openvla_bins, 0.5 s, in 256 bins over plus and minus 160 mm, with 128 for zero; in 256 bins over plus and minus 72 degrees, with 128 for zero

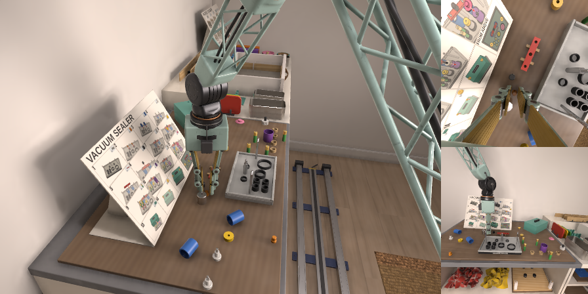R -45 127 953, -3 84 55, 100 -1 7, 20. Base. Camera 674, 2 -84 -55

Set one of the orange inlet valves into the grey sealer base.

128 124 126 128 128 128 13 128 128 128
